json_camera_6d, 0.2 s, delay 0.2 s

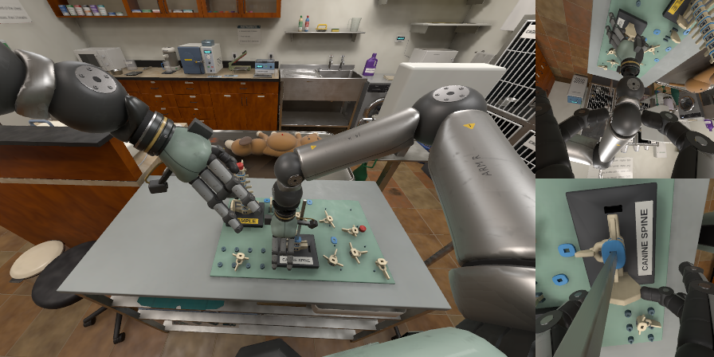R 47 213 598, -1 77 64, -6 63 -77, 40, tips 0 -32 130, 23 78 145, 0 25 131, -23 78 145. L -55 2 357, 66 41 63, -29 -64 72, 38, tips 0 29 129, 23 -101 131, 0 -27 131, -23 -101 131. Base. Camera 636, 0 -74 -67
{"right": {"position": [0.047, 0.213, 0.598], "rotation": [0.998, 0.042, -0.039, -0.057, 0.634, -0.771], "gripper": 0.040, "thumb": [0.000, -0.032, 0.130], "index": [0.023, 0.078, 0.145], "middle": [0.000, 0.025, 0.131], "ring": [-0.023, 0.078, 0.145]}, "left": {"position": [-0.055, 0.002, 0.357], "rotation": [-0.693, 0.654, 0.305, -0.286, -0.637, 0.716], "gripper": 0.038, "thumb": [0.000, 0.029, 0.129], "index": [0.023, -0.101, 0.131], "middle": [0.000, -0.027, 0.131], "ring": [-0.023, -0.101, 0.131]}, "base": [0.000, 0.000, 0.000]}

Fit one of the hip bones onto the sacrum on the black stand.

{"right": {"position": [0.047, 0.217, 0.603], "rotation": [0.999, 0.041, -0.031, -0.050, 0.621, -0.783], "gripper": 0.025, "thumb": [0.000, -0.027, 0.128], "index": [0.023, 0.078, 0.145], "middle": [0.000, 0.018, 0.128], "ring": [-0.023, 0.078, 0.145]}, "left": {"position": [-0.055, 0.002, 0.358], "rotation": [-0.694, 0.653, 0.304, -0.286, -0.637, 0.716], "gripper": 0.039, "thumb": [0.000, 0.029, 0.129], "index": [0.023, -0.103, 0.129], "middle": [0.000, -0.027, 0.130], "ring": [-0.023, -0.103, 0.129]}, "base": [0.000, 0.000, 0.000]}
